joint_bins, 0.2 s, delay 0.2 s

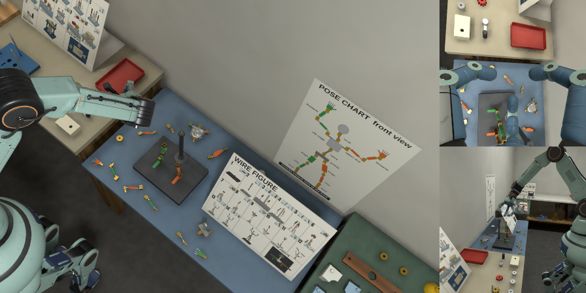R joints 25 27 104 55 57 -34, 504 -64 1006, 29 58 -76, 88 -47 -2, 50, tips 0 -33 134, 29 17 134, -28 16 134. Torso joints 285. Base. Camera 17 -648 2192, 41 18 -89, 56 -82 9

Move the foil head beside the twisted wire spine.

128 128 129 128 128 128 89 128 128 128 128 128 128 128 128 128 128 130 119 128
